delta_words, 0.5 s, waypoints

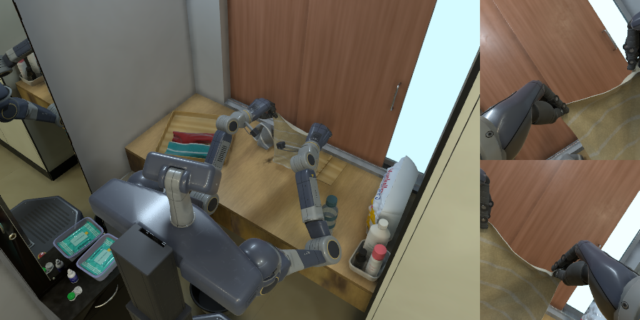R 283 1119 1222, 26 70 66, 36 -71 61, 0, tips 15 43 125, 25 49 125, 5 52 126, -13 47 122, -28 49 110. L 123 1116 1341, 57 71 42, -50 70 -50, 0, tips 14 -49 123, 25 -45 124, 3 -51 127, -11 -46 120, -28 -49 109. Base. Camera 2235, -1 72 70, 100 1 0

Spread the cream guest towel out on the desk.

R left 12 down 45 near 18 tipaway 0t503527488i494485494m500491495r500500500l500500500 L left 13 down 45 near 17 tipnear 1 tipleft 1t503480491i495508496m501510495r500500500l500500500 B500500500
